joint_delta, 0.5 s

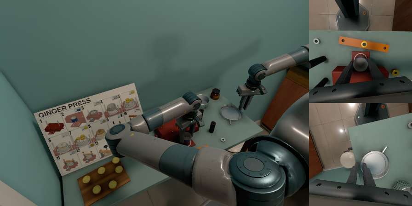R joints 92 71 -117 132 -108 71 -86, 410 -368 52, 0 0 -100, 50 87 0, 18. L joints 70 26 -89 122 -109 93 -84, 447 57 52, 0 0 -100, 0 100 0, 54. Torso joints 870. Base. Camera 52 491 841, 62 -39 -68, -56 -83 -4

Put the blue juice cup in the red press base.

R500500500500500499499500 L497501498499494496498497 B500500500
